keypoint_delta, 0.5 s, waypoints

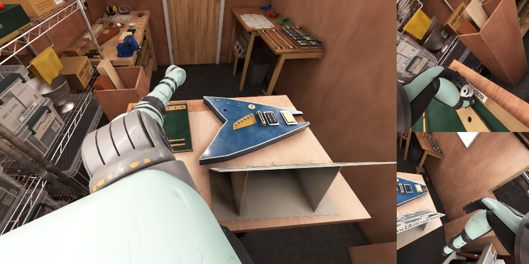R 284 31 124, 0 100 0, 87 0 50, 81, tips 13 -10 103, 18 89 104, 3 90 105. L -195 576 706, 0 100 0, 99 0 -14, 25, tips 13 -19 105, 21 -57 105, 6 -57 106. Base. Head 60 49. Camera 605, 0 75 66, 100 0 0

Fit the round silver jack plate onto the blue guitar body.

R500500500500500500500500500t500500500 L502464500477500503521500497t500489498i499507499m499508497 E499499
